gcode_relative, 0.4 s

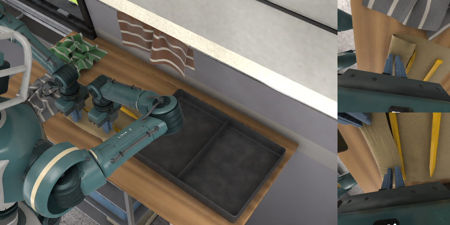R 388 -21 28, 0 1 -100, 100 -1 0, 8. L 358 97 28, 1 0 -100, 100 -1 1, 8. Base. Camera -255 -763 1290, 51 38 -78, 60 -80 0

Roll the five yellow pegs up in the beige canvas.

T1 G91 G1 X0.0 Y0.0 Z0.0 A0.0 B0.0 C0.0 S9.0
T2 G91 G1 X-0.3 Y0.2 Z0.0 A0.0 B0.0 C0.0 S8.8
